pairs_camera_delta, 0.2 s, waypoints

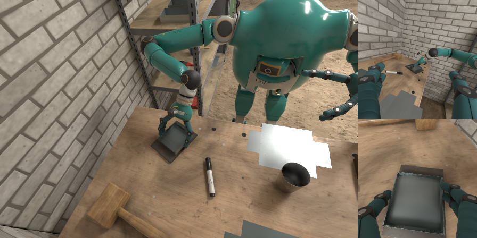R -21 72 721, -27 90 35, -83 -40 39, 100, tips 0 -61 145, 12 55 147, -12 58 146. L 386 -74 507, -98 11 18, 0 -87 50, 126, tips 0 75 145, 12 -74 147, -12 -74 147. Camera 640, -14 -60 -79

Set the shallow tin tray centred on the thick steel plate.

R: position x=+0 y=+2 z=+4 rotation rx=+0.0 ry=+0.0 rz=+0.0 grip=-3 thumb thumb_x=+0 thumb_y=+2 thumb_z=+1 index index_x=+0 index_y=+0 index_z=+0 middle middle_x=+0 middle_y=-3 middle_z=+1 | L: position x=+0 y=+0 z=+0
